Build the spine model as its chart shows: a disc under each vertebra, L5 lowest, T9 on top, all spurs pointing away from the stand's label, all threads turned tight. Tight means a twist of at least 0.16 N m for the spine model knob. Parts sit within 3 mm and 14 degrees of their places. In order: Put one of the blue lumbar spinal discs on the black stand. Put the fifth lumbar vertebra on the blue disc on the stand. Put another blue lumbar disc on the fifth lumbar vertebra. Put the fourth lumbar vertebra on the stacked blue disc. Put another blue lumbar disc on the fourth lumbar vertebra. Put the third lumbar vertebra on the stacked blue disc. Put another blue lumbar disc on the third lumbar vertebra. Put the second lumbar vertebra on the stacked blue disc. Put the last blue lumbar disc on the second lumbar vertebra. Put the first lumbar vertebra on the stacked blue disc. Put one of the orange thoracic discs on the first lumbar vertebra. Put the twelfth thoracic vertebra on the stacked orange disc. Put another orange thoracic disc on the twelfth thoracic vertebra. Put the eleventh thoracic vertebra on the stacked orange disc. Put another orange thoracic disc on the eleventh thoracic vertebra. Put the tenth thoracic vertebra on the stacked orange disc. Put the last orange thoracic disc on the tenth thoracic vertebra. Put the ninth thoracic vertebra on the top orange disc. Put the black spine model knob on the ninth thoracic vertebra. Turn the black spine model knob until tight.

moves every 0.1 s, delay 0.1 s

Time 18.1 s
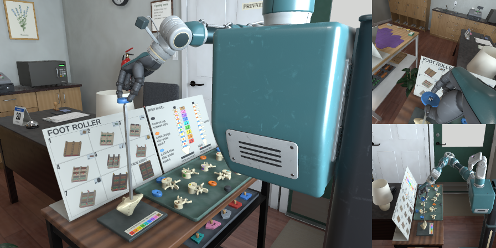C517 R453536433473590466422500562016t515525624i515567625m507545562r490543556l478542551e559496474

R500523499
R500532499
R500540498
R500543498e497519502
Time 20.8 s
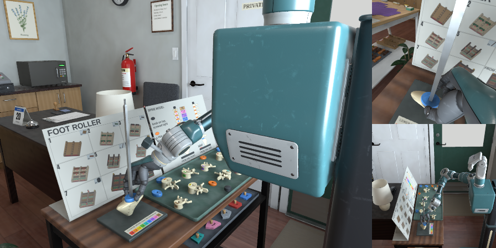C517 R453612433473590465421500562019t515523624i515568625m507545562r490543556l478542551e552537473

R511481514t500492500i500509500m500499504r500500503l500499503
R518477522t500489500i500513500m500498507r500499504
R525478531500502500500m500499508r500498507l501498506e536475506
R530484538500505500500m499499507l501499503e540477503
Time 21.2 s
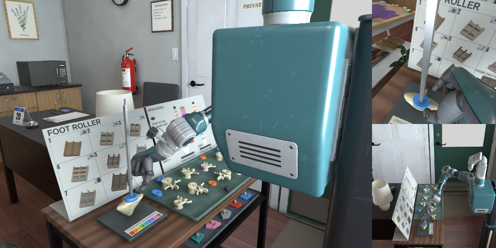C517 R458605439473590466422500562029t514516624i515577625m507544566r490542558l478541553e559531475

R534493545500510500500i500502500m499500505r500500504
R538500549500515500500r500500502l500500502
R540505551500519500500r500500502
R540507551500521500500
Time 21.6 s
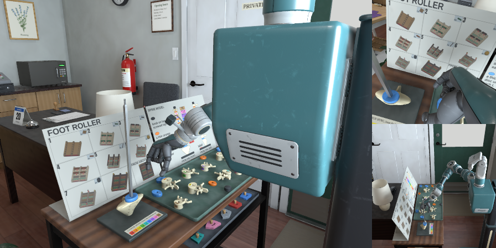C517 R474602459467590470433500574037t514511624i515583625m506543573r490541564l478540557e582525473

R540508551500521500500r500500502l500500501e535493491
R540507551500521500500
R540506552501520500500m500500501l501500501
R541508551501521499500
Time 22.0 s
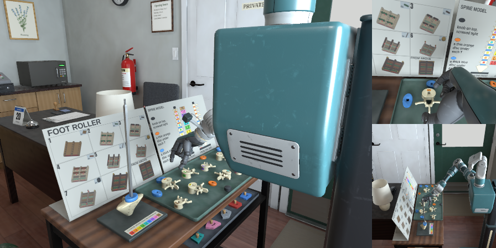C517 R489605478460590479454500589037t515511624i515583625m506543574r490541566l478540558e593523470

R540507551500521499500
R540507551500521500500l500499501
R540507552500521500500
R540507551501520500500
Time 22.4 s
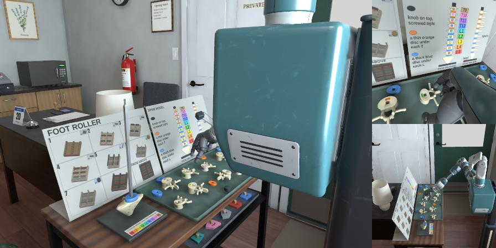C517 R506608499457590492482500598037t515511624i515583625m506543574r490541566l479540559e601521466

R539506551501520500500
R539506551500521500500
R540507551500522500500
R538506550500521500500e493501504
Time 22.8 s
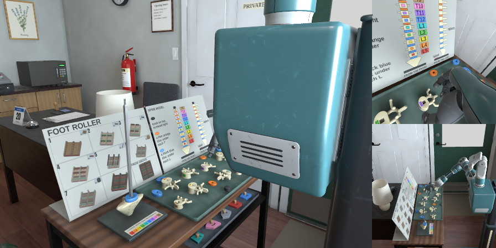C517 R525611523456590506515501599037t515511624i515583625m506543575r490541566l478539560e603521464

R535506545500518499500e490501505
R529504538501516499500
R521503526501512499500
R514501517501508500500
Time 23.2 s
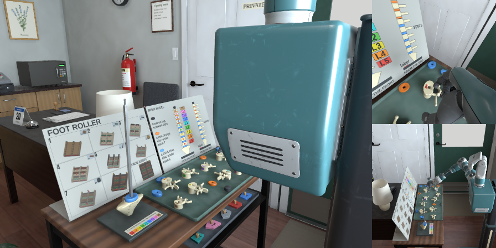C517 R540614541460590517539500592037t515511624i515583625m506543575r490541566l478539560e600522466

R507500508
hold
hold
hold
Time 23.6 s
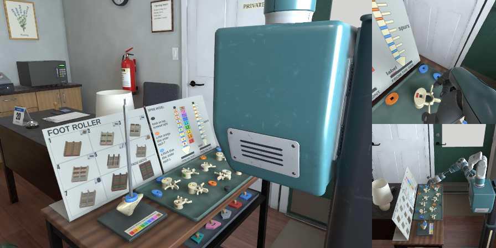C517 R542615545460590519543500590037t515511624i515583625m506543575r490541566l478539560e600522466

hold
hold
R500498498
hold
R500498499
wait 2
R496504502
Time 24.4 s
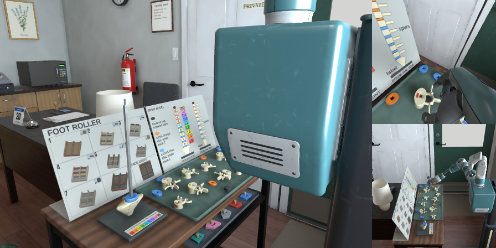C517 R542614545460590519543500590037t515511624i515583625m506543575r490541566l478539560e600522466

R492509506
R488515511500499500500
R486519513
R490522510
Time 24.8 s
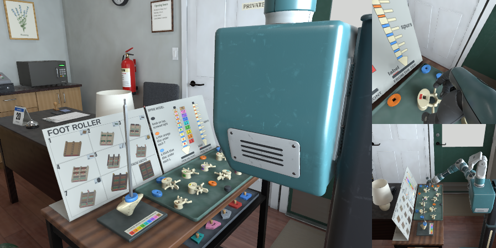C517 R539619548460590518542500591037t515511624i515583625m506543575r490541566l478539560e592527469

R495522504
R500517500
R500512498
hold
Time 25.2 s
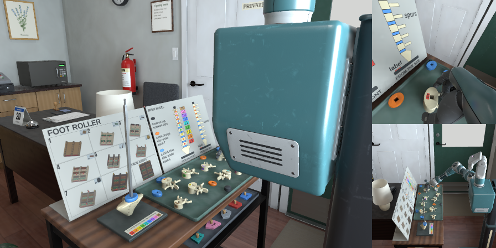C517 R537627551460590518542500591037t515511624i515583625m506543575r490541566l478539560e587531470

R500502498
hold
hold
Rt500503500i500497500
Rt500505500i500495500
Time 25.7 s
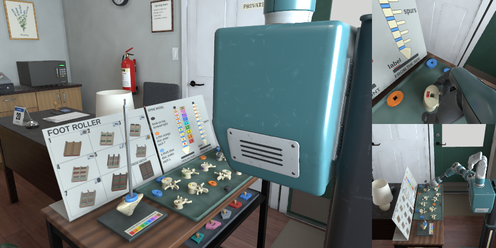C517 R537629551460590518542500591037t515511624i515583625m506543575r490541566l478539560e587532470

Ri500495500
Rt500504500i500495500
Rt500504500i500495500
Ri500495500
Rt501502500i501497500
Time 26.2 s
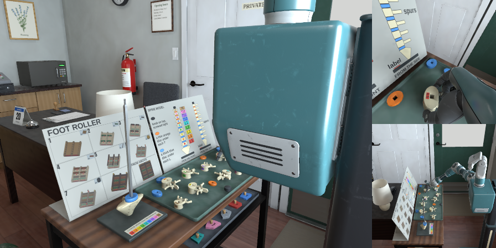C517 R537629551460590518542500591029t514516624i515577625m506543574r490541566l478539560e587532470

Rt501508499i501492499m500500498r500500498l501501498
Rt501513498i501487498m501500497r500500497
Rt501514498i501486497l501501497
R500497499t501515498i501485497m500500497r500500497
R500492499m500500497r500500497l500500498e498494502
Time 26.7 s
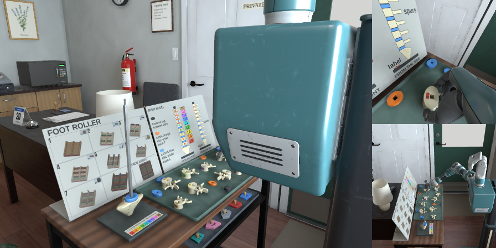C517 R537629551460590518542500591027t515517624i515576625m507543572r490541564l479540558e587532470

R500483498m500500497l500500498e504489501
R499470495500498500500m500500497r500500497l500500498
R495461490500495500500
R485457478500488500500m500500497r500501497l500501498
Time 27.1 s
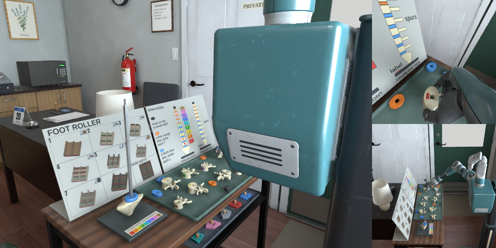C517 R536623550460590518541500591027t515517624i514575625m506544568r490541561l479540555e589528470

R473459464500480500500
R466461456500474500500m500500497r500501497l500501498
R465463453500473500500
R464463453500472500500
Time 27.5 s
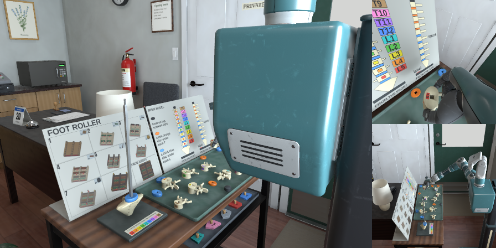C517 R527606538457590508518500598027t515517624i514575625m506544565r490541558l478541553e600520466

R464462453500472500500m500501498r500501499l500501499
R464461453500471501500
R464461453500470501500
R464460454500469501500
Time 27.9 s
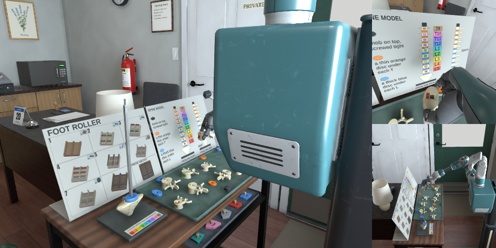C517 R510589517458590489475500597028t515517624i514575625m506544563r490542556l478542551e606517463

R464459454500468500500
R464459454500468500500
R464458453499467500500
R464457454499466501500
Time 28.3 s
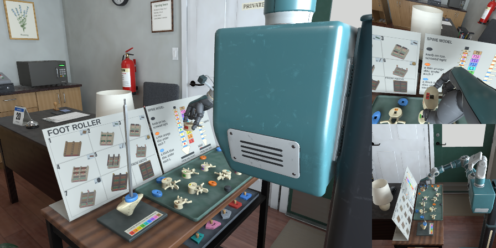C517 R497575502465590475440500580028t515517624i514575625m506545562r490542556l478542551e605516464

R464457454499465501500
R464457454500465500500
R464456454500465500500
R464456454500465500500t500515498r500501499
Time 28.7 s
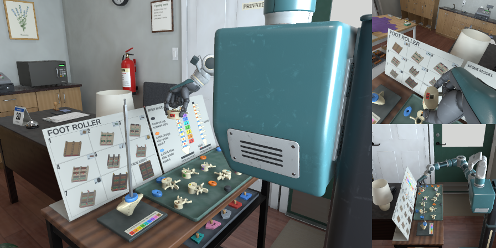C517 R481556482484590460408500538028t515517624i514575625m506545562r490542556l478542551e589514471

R465457454500466501500
R465458453500466500500
R466460453500466500500e438471503
R466466452500467500500e435471498
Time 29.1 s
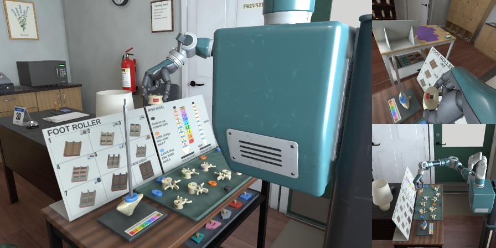C517 R468541466502590457400500497028t514517624i514575625m506545562r490543556l478542551e571512476

R466472453500469500500e434479492
R468484454499471500500e436492488
R471490459500475500500
R479496468500482500500
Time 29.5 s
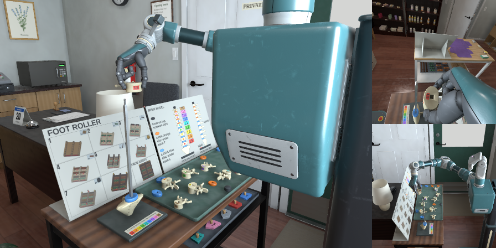C517 R454529448521590461412500453028t514517624i514575625m506545562r490543556l478542551e544502474

R486498478500488500500
R494499489500494501500
hold
hold
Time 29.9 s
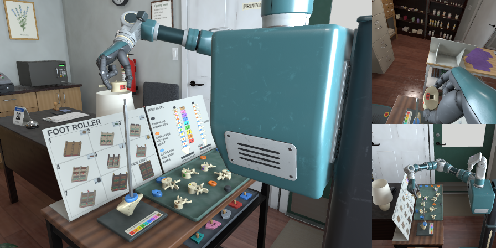C517 R447528439528590466423500436028t514517624i514575625m506545562r490543556l478542551e531502470

hold
hold
R500500498
R500501498
hold
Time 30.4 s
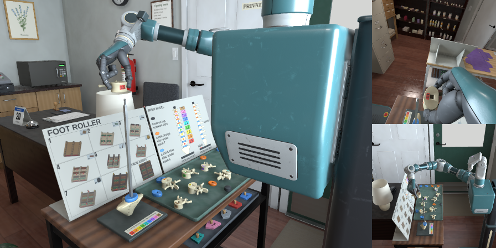C517 R447528440527590466423500437028t514517624i514575625m506545562r490543556l478542551e531502470

hold
hold
R506500491500501500500
R511501485500502500500
